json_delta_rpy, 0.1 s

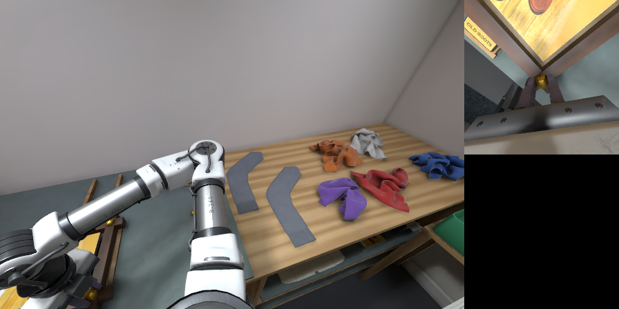R 455 270 903, 0 0 -100, 89 -46 0, 24. Base. Camera 251 -25 1427, 74 -23 -64, -30 -96 0

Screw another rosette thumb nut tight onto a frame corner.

{"arm": {"position": {"x": -0.1, "y": -0.1, "z": 0.0}, "rotation": {"roll": 0.4, "pitch": -0.3, "yaw": -12.8}, "grip": 0.00}}
